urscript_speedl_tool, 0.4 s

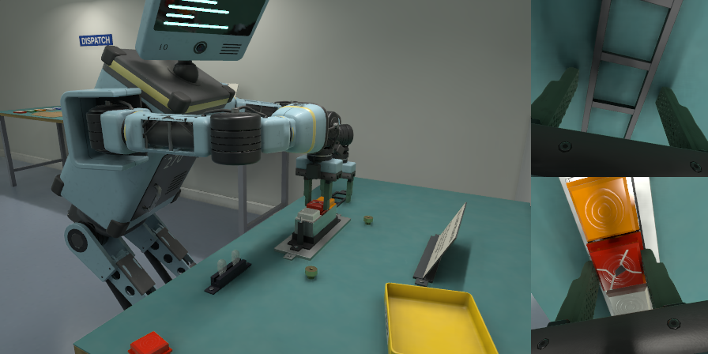R 137 352 965, -1 100 -1, 86 0 -52, 42. L 236 425 1234, 0 100 0, 86 0 -51, 77. Base. Camera 442, 0 28 96, 100 0 0

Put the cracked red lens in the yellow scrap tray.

speedl(in_tool([-0.049, 0.056, -0.106, -0.07, 0.02, 0.00]), a=5) # right
rq_move(165) # right
speedl(in_tool([-0.028, 0.005, -0.187, 0.00, 0.00, 0.00]), a=5) # left
rq_move(88) # left
set_base([0.000, 0.000, 0.000])
